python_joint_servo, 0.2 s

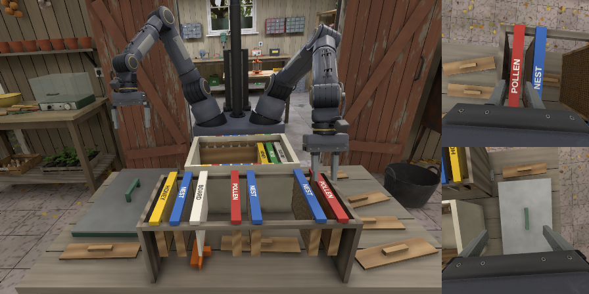R joints 15 4 -11 106 -13 48 -22, 406 -409 343, 26 0 -97, 0 -100 0, 110. L joints 6 48 10 70 -37 47 18, 663 230 257, 34 0 -94, 0 -100 0, 40. Torso joints 558. Base. Camera 1251 -23 639, -90 -6 -43, -4 100 -5
right.servo_j([0.261, 0.069, -0.198, 1.850, -0.223, 0.840, -0.388])
right.gripper.move(0.110)
left.servo_j([0.099, 0.831, 0.176, 1.226, -0.643, 0.824, 0.320])
left.gripper.move(0.040)
torso.move(0.558)
base.move(0.000, 0.000, 0.000)

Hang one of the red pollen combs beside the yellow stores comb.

right.servo_j([0.261, 0.067, -0.198, 1.851, -0.223, 0.841, -0.389])
left.servo_j([0.102, 0.913, 0.170, 1.141, -0.645, 0.816, 0.302])
left.gripper.move(0.032)
